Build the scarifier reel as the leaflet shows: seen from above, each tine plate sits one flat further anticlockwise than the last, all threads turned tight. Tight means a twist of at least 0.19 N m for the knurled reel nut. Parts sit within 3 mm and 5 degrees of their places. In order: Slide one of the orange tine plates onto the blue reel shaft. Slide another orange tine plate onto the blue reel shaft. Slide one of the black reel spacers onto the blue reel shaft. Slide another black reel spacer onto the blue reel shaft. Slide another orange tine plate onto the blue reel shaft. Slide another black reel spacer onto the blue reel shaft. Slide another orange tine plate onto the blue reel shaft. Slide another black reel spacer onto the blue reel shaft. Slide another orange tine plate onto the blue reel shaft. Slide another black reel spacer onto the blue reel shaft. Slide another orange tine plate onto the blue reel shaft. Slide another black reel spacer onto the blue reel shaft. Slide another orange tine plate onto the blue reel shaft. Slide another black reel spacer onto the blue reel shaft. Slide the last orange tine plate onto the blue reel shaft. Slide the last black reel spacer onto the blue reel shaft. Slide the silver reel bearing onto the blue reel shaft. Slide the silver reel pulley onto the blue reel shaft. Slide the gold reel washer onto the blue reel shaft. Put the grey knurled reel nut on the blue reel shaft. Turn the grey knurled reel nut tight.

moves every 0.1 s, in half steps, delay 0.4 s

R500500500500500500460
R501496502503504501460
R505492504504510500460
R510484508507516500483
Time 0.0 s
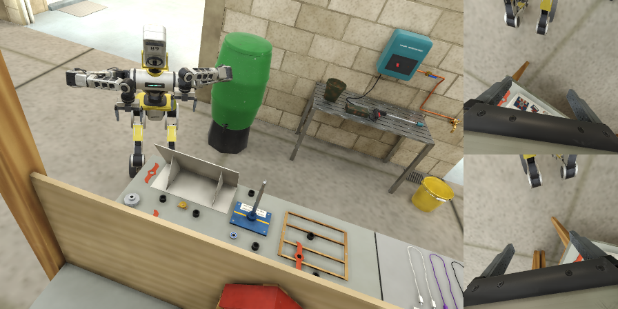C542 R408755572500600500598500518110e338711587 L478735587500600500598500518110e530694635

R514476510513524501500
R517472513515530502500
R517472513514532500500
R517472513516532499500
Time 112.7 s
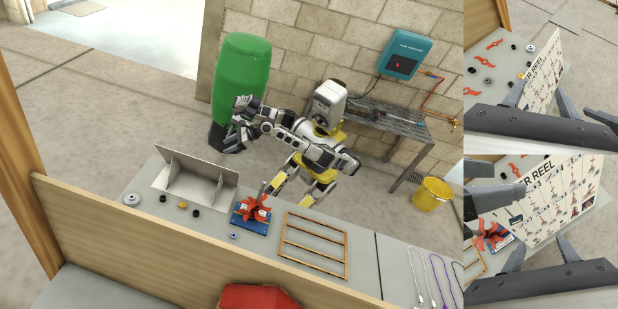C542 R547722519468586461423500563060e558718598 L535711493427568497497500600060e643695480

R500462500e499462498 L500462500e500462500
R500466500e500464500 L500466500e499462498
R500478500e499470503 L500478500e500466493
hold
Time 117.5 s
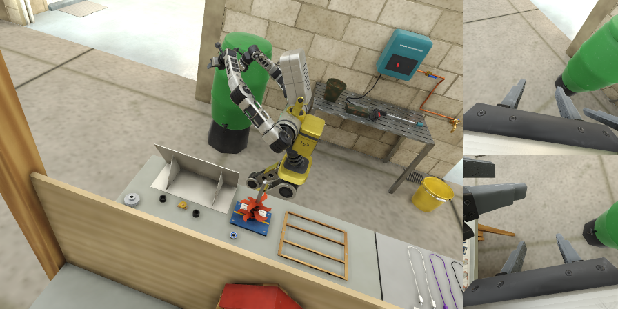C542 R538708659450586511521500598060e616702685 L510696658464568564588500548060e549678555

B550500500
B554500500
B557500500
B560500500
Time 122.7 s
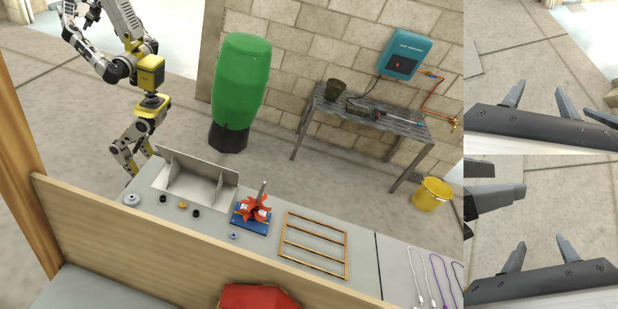C542 R292708745450586503507500600060e366702783 L264696740456568558580500560060e316678645

R499500498 B522501553
B524501557
B525501560
B526502562
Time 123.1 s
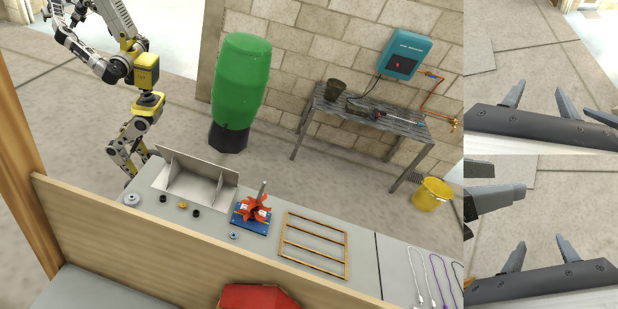C542 R273708731450586496493500600060e342702779 L246696722448568552571500571060e311678635

L500500500500498500500 B527502565
R501500497 B529502568
L499500498 B530502570
B530502572
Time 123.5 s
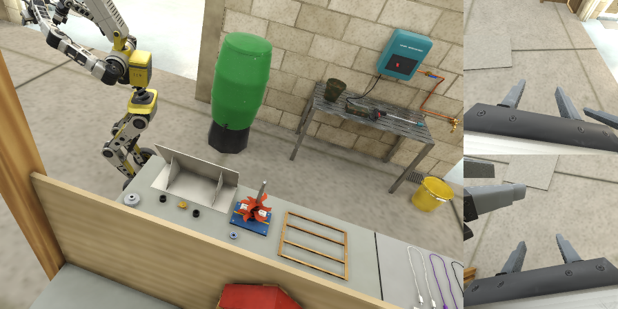C542 R252708709451586488475500597060e313702769 L228697695440568542557500582060e307678621

B531502574
B532502576
B532502578
B533502579
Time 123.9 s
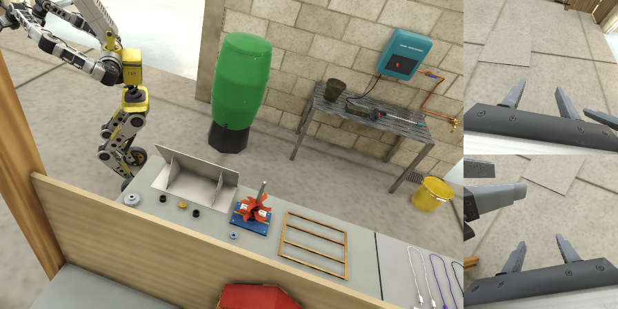C542 R234708678455586477455500590060e280702749 L212697659432568527537500593060e306678605

B534503581
B535503582
B535503583
B535503584
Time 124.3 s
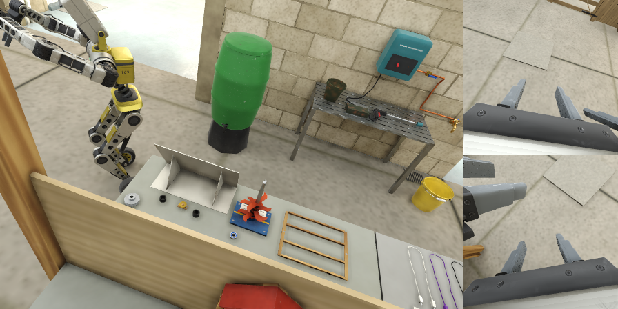C542 R221708640462586467435500576060e250702721 L205697616427568510514500599060e309678586

B535503585
B536502585
B536502586
B536503586
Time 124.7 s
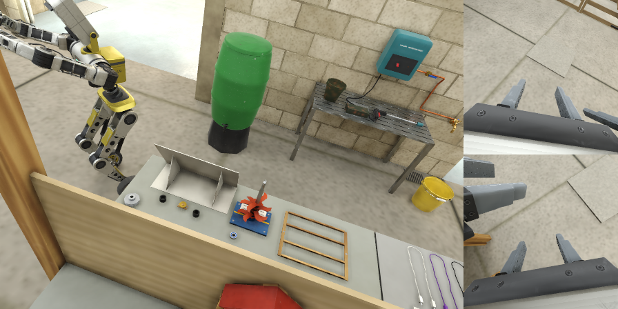C542 R218708597471586459418500558060e225702683 L208697570427568492489500599060e316678567

B536503586
B536503585
B535503585
B535503584
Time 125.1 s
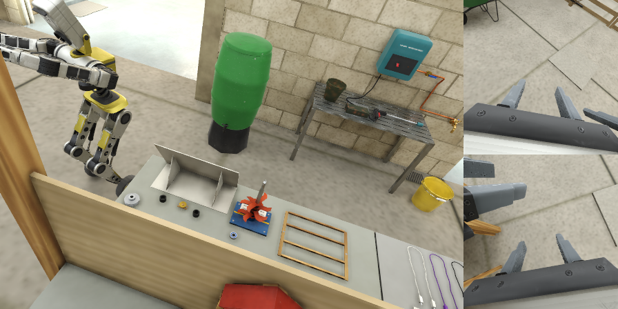C542 R226708553483586453406500534060e211702638 L224697525432568473463500593060e329678550

B535503583
B535503583
B534502582
B533502580
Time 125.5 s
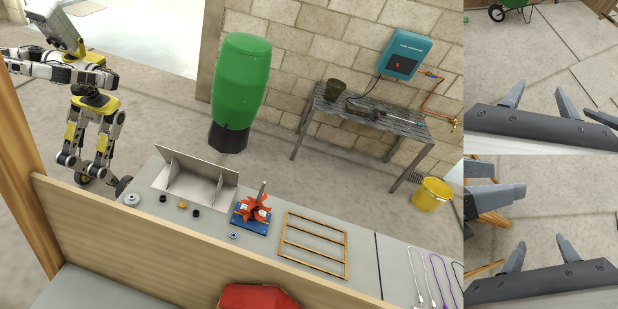C542 R246708513496586450400500508060e209702591 L251697485442568456440500580060e346678537

B533502578
B533502577
B532502575
B530502573
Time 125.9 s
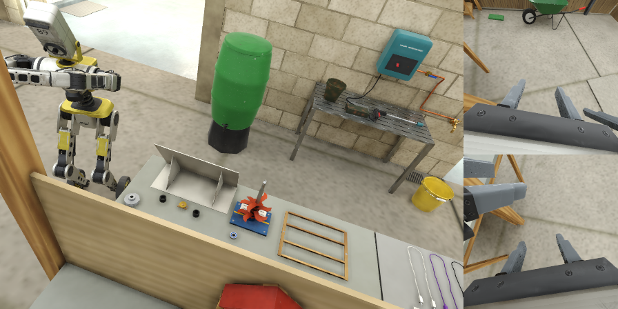C542 R275708480509586450402500482060e219702546 L287697455455568442422500562060e365678529

B529502571
B529502569
B528502566
B527502563
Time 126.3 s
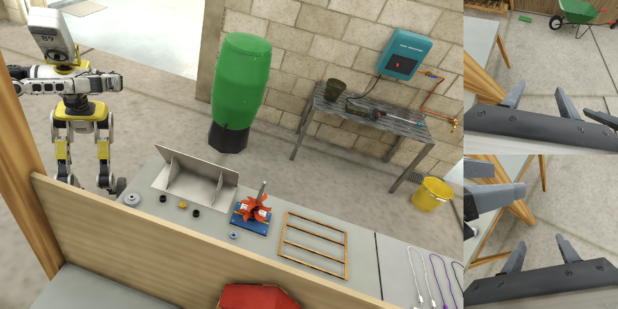C542 R307708457520586454408500460060e238702508 L325697435469568433409500542060e384678526

B525502561
B524501558
B523501555
L497500499 B522501552
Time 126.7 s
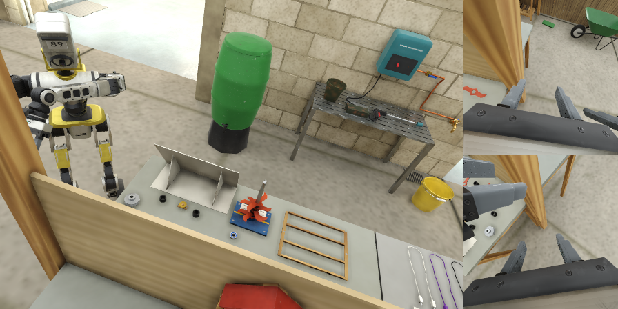C542 R341708444530586459419500441060e262702478 L362697427484568428402500522060e401678528

B520501548
B519501545
R497500499 B518500542
B516500538
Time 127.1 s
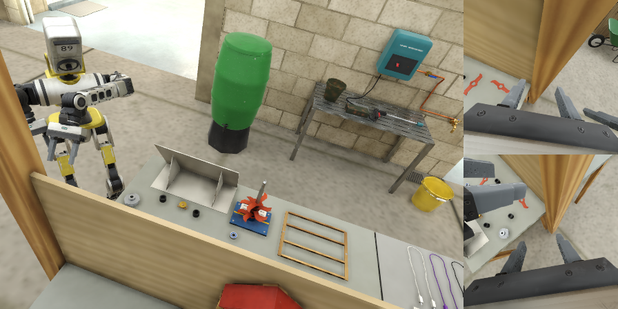C542 R370708439536586465431500428060e288702458 L394697425497568427400500504060e415678532

B514500534
B513501531
B512501527
B510500523
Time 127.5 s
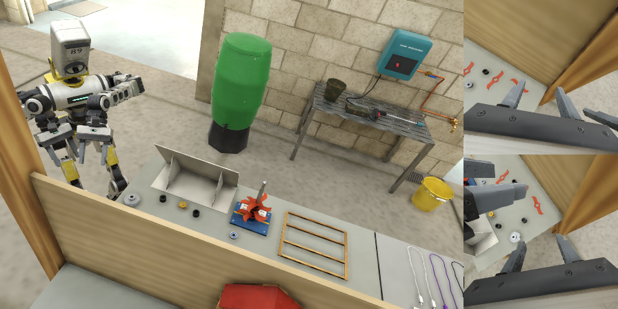C542 R393708438541586470441500419060e310702446 L419697428507568427400500490060e425678536

L497500499 B508500519
R497498499 B506500515
B505500512
B503500508
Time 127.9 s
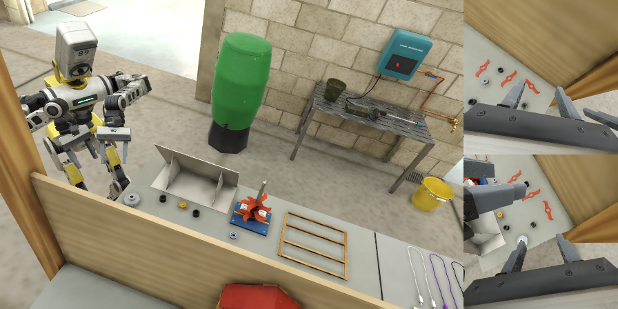C542 R408708440543586474449500414060e326702439 L435697432514568428402500481060e432678541

hold
hold
hold
hold
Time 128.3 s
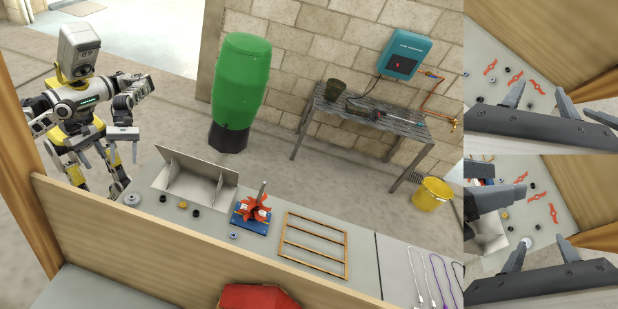C542 R415708441544586476453500412060e334702436 L443697434517568429403500477060e435678543

R506518491
R512538481
R518564468 L500496500
R524584459 L500490500
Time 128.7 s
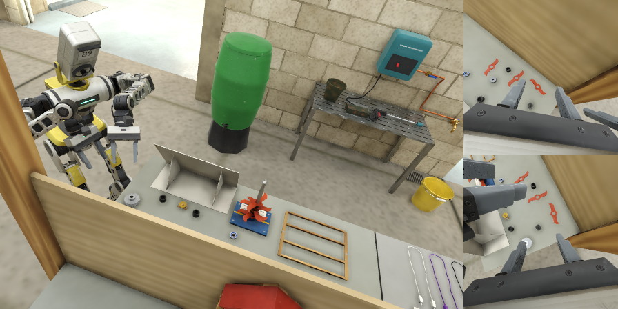C542 R416708441545586476453500412060e335702436 L443696434517568429403500477060e435678543

R526592455 L500486500
R527594452
R527594452 L500534500
R528594454 L500580500
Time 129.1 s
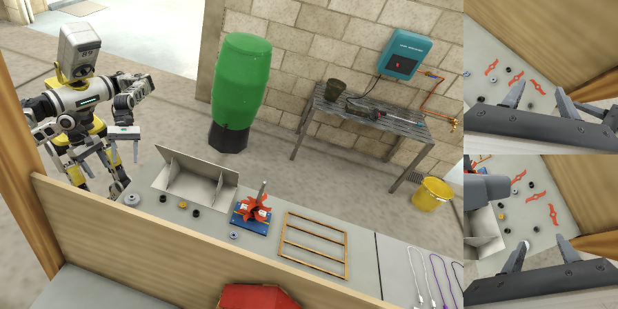C542 R419719435544586476453500412060e333706435 L443696434517568429403500477060e435678543

R528594454500498500500 L502600499
R528594454 L500600500
R527594452 L498600501
R528594454 L501600502
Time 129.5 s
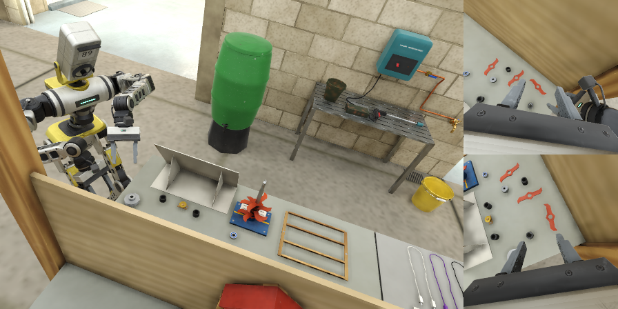C542 R424739425544586476453500412060e332715435 L443700434517568429403500477060e435678543

R528594454 L500600500
R526592458500500500500 L500600500
R519582469 L500600500
R513568483 L498600501
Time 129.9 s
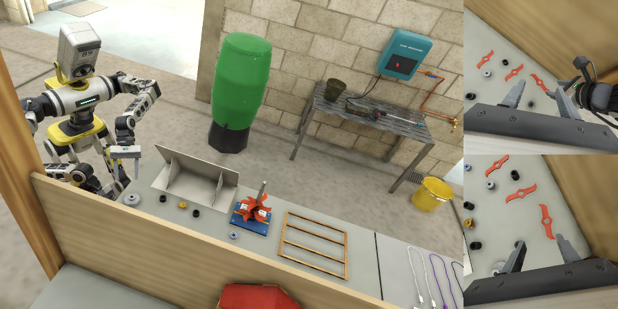C542 R430761414544587477454500411060e335724436 L443722434517568429403500477060e442685545

R507544493 L498598501e500540488
R502524499 L500598500501498502500
R500510500 L500598500
L501598502500500500500
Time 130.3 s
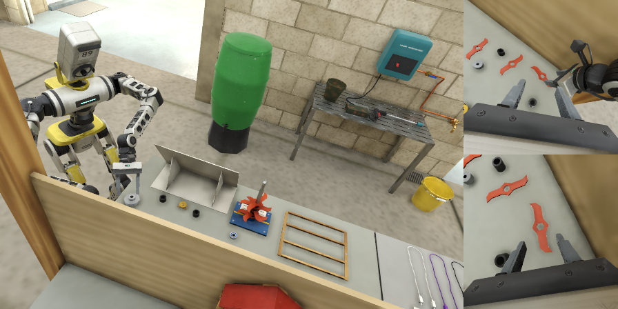C542 R435780406544587477454500411060e341731439 L443745434517568429403500477060e445694544

L501588502
L500574500
L500554500
L498534501
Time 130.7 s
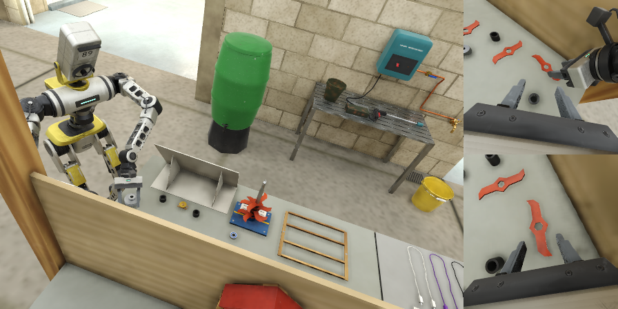C542 R435785406544587477454500411060e342734441 L443767434517568429403500476060e444705541

L500516500
hold
hold
hold
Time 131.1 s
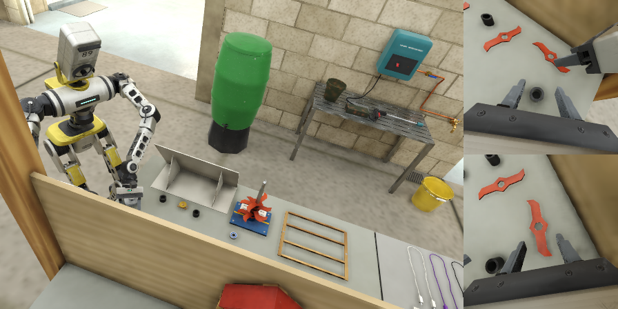C542 R435785406544587477454500411060e343734441 L443782434517568429403500476060e443715540

R501510502 L500508500
R499520503 L500520500e494510494
R499530503 L502532499e490518492
R499534503 L502534499e491522496
R501528502 L503528501e492518495
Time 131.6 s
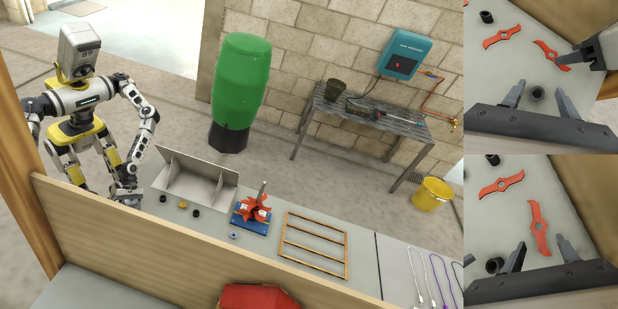C542 R436785406544587477454500411060e343734441 L443783434517568429403500476060e442717539

R500520500 L500520500
L500508500
R500502500
hold
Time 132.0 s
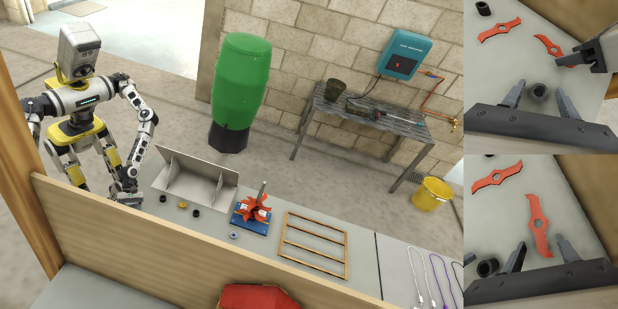C542 R436792407544587477454500411060e343736442 L443790434517568429403500476060e440721538

hold
R500500500500500500460 L500500500500500500460
R500500500500500500460 L500500500500500500460
R500500500500500500460 L500500500500500500460
L500500500500500500490
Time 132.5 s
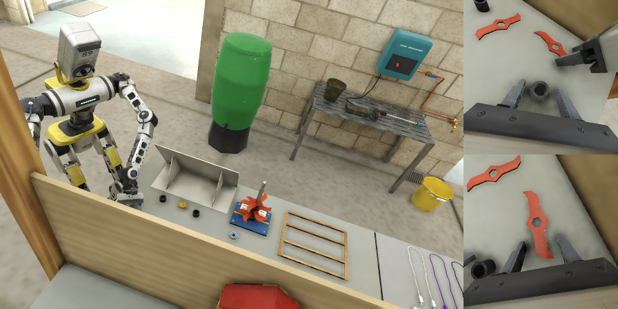C542 R435794406544587477454500411060e343737442 L443791434517568429403500476060e440722538

L500500500500500500490
R500500500500500500460 L500500500500500500490
R500500500500500500476
hold
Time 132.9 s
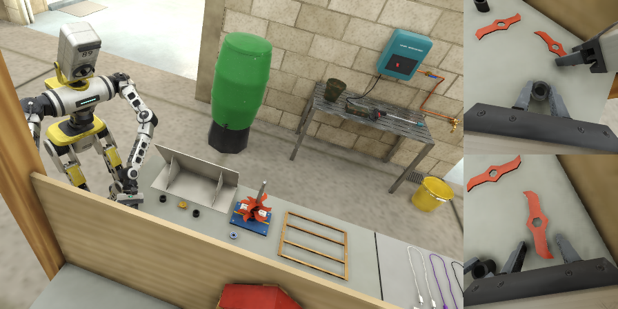C542 R435794406544587477454500411060e343737442 L443791434517568429403500476033e440722538

hold
hold
R501480502 L500480500
R499456503500498500500 L501458502
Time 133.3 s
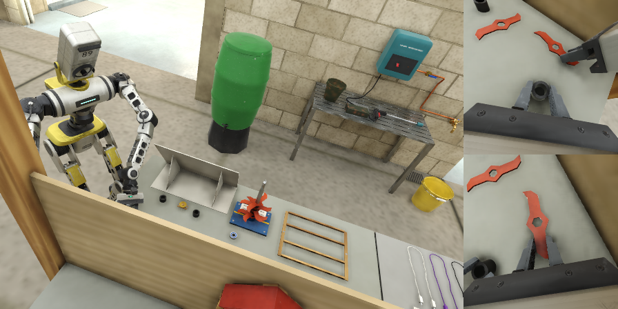C542 R435794406544587477454500411023e343737442 L443791434517568429403500476033e440722538

R495424510500492500500 L507428507500498500500
R491406520500486500500 L513410513
R488398529500478500500e485480488 L524400520500496500500e529428527
R483398537500472500500e470458483 L533402526500494500500e527428535
R481400541500470500500 L540408534500492500500e528436541
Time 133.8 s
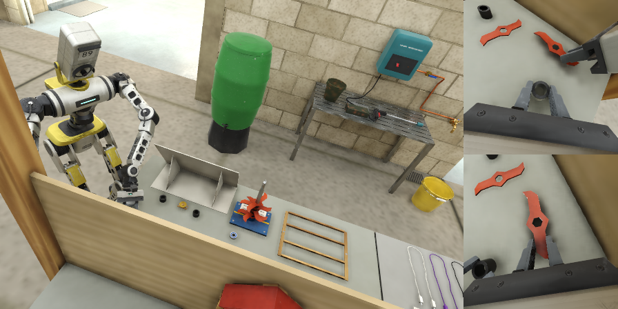C542 R435787407544587478455500411023e343736441 L444785435517568429403500476033e441719539

R481400541500470500500 L546414540500492500500e528444548
R483400541500470500500 L549414540500492500500e524446549
R483398541500470500500 L549414540501490502500
R483398541502470499500 L548414543501490502500
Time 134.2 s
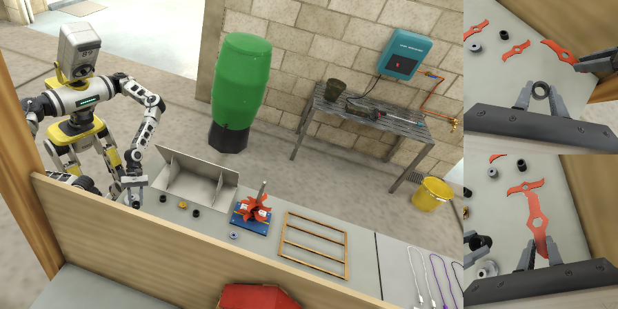C542 R432765414548587485471500404023e337728438 L450763440520568430404500472033e448704545

R483400541502470499500 L550414542500492500500
R483400541500470500500 L550414542500492500500
R482402539500470500500 L549414540500490500500
R483412537500472500500 L549414540502490499500
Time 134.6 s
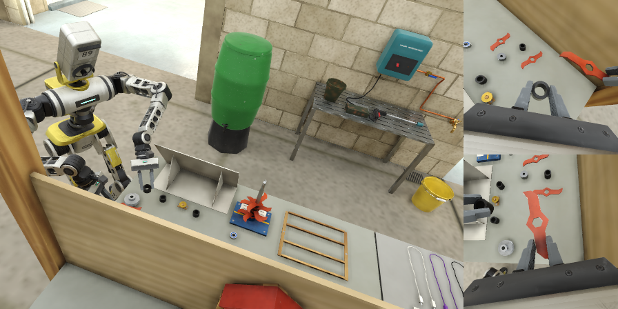C542 R428742423550587497494500400023e333719435 L461744449525568431406500465033e453692555

R486428530500478500500 L549416540502490499500
R491450520500486500500 L545424538500492500500
R496472512500492500500 L539432532500494500500e495474527
R498488504 L529450524500494500500
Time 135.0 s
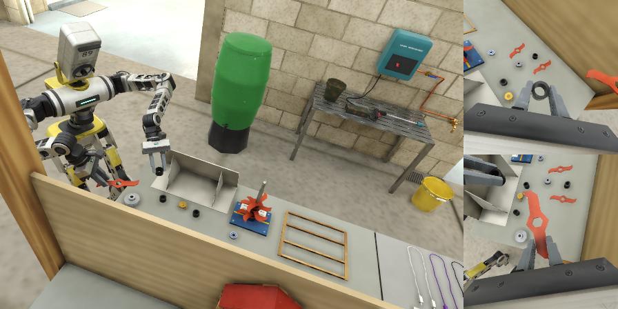C542 R424720432549587508517500401023e335710435 L472725458530568433409499459033e456684566

L518468514
L509486506
R502500499
hold
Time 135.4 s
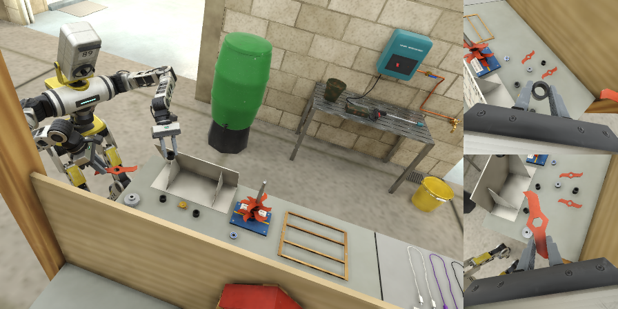C542 R423711436548587513527500404023e337705436 L481708466533568435411500454033e456678573

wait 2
B500500503
B499500509
B499500515
B499500521
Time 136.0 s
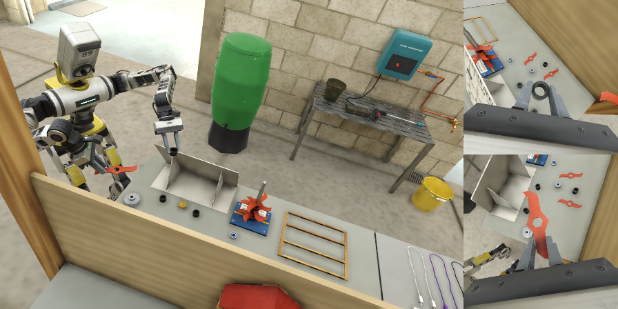C542 R423711436548587513527500404023e338704436 L482706467534568435412500453033e456677574

R501500502 L501500502 B498500527
L501500502500498500500 B498500533
B498500539
B497500545
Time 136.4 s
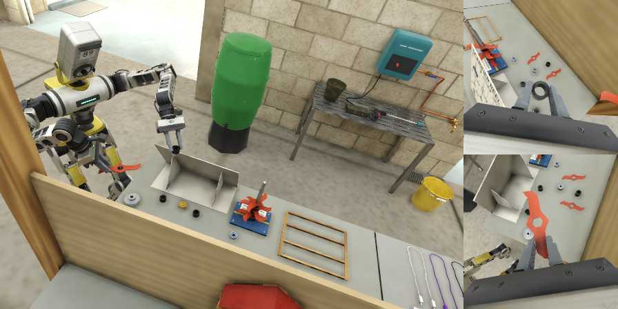C542 R426711439548587515530500405023e340704436 L485706472536568437413500450033e455677577

R502500499502498499500 L501500502 B497500549
R501498502 B497500554
R501498502500500500500 B497500559
B496499563
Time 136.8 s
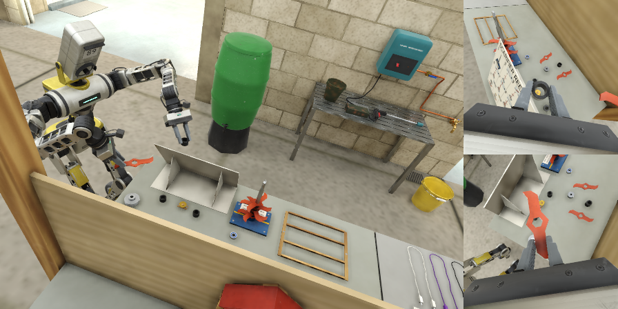C542 R439711449546587520540500408023e352704436 L493706488543568441420500440033e452677588

L501500502 B496499567
B495500570
B495500574
B495500577
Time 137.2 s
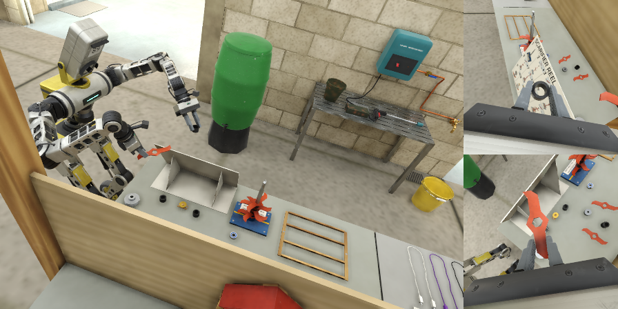C542 R456711467541587528556500417023e372704440 L502706515553568450431500427033e445677606

R500500500 B496500579
B496500580
B495499581
L498500501 B495499582
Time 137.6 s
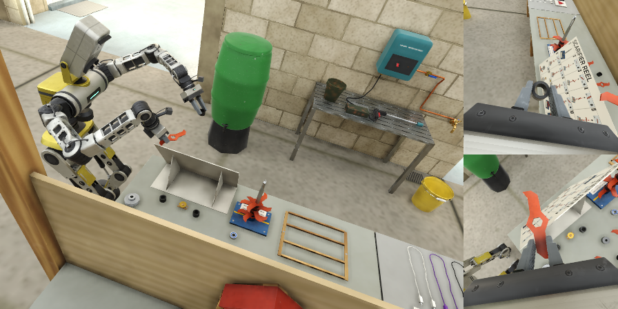C542 R471711495534587536573500432023e395704449 L507706552563568463449500414033e431677627

B495500583
B495500584
B495500583
B495499582
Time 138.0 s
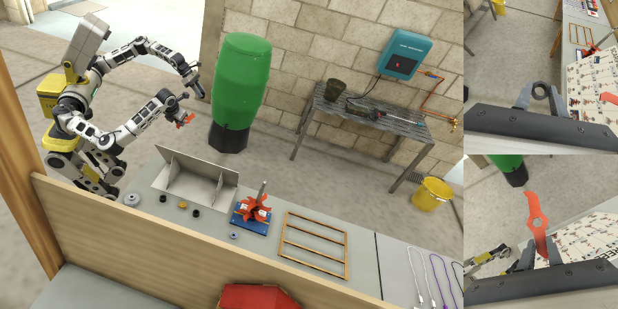C542 R482711528524587544588500452023e420704465 L502706593570568479472500404033e410677646

B495499580
B495500578
B495500576
B496500574
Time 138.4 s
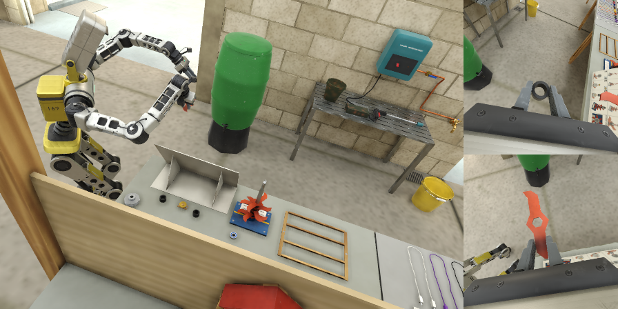C542 R484711565512587548597500476023e440704488 L486706633573568498497500400033e384677661

B496500570
B496500566
B496499563
B496499559
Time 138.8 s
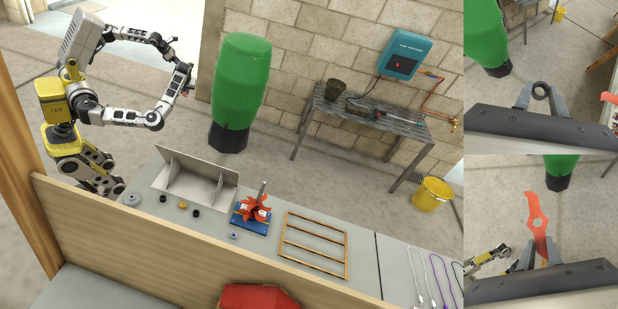C542 R477711599500587550600500500023e452704514 L463706665571568515522500402033e356677668

L502500499 B497500554
B497500549
L502500499 B497500544
R501500497 B498500538
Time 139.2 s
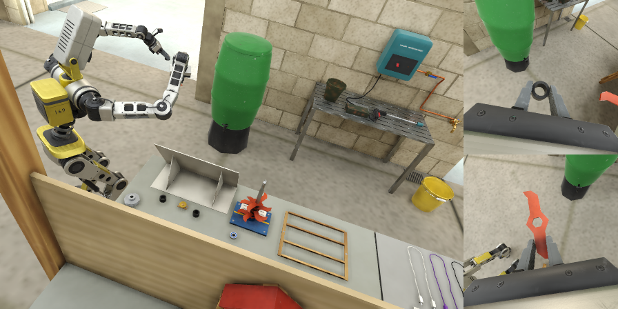C542 R465711625490587549598500520023e458704538 L438706687567568530541500409033e332677668

B498500532
R502500499 B499500527
B499500521
L502500499 B499500515
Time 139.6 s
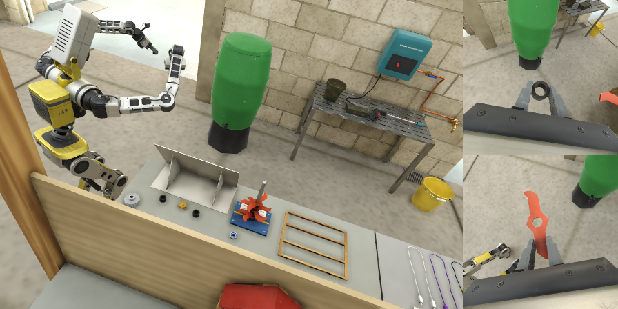C542 R453711642483587547594500534023e459704556 L417706699562568539554500416033e315677665

R502498499 B499500508
hold
B503500497
B508500493
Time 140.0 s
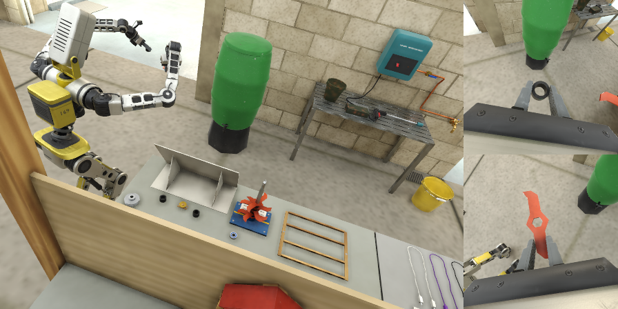C542 R446711650479587545591500541023e459705566 L406706705558568544560500420033e305677662

B513500489
B518500485
B523500481
L503500501 B528499477
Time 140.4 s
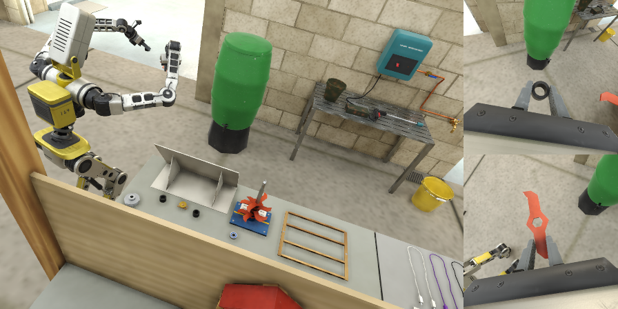C542 R446711651479587545591500542023e459704567 L406706705558568544560500420033e304677662

R502502499 B532499473
L503502498500502500500 B536499470
L502500499 B540499466
B544498462
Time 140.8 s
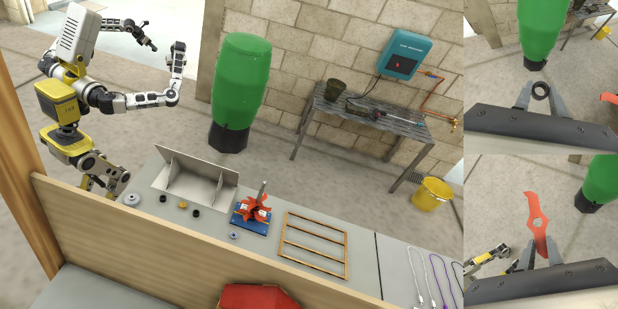C542 R455711653482587546593500537023e463704568 L418706709560568541556500417033e313677670

B547498459
R502500499 B551498456
B555498453
B558497451
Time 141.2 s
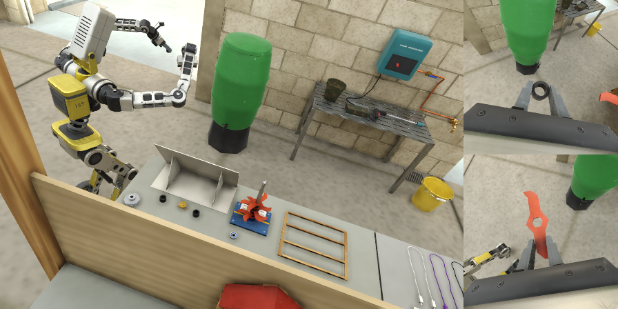C542 R473711654486587548596500528023e472705569 L442705714565568534547500412033e332677685

B561497448
B563497446
R502500499 L502500499 B565497444
B568496442
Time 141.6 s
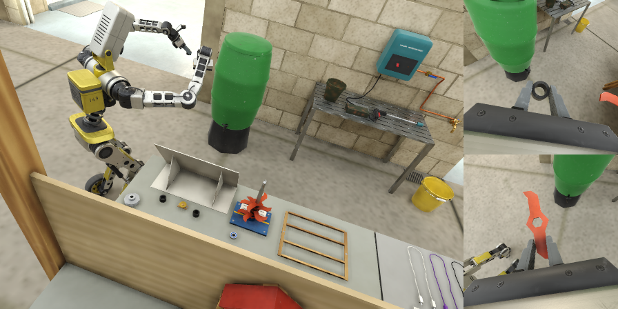C542 R498711653493587549599500514023e485705569 L476706717569568525534500406033e362677702

B570496440
B571496439
B571496439
B572496438
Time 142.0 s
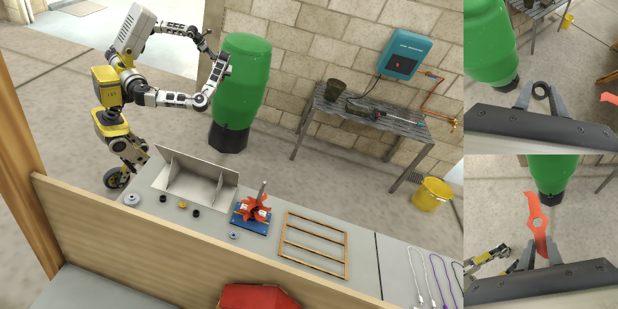C542 R529711647502587550600500497023e501705567 L517706714572568513518500402033e402677719

B573496437
B573496437
B573496438
B572496439
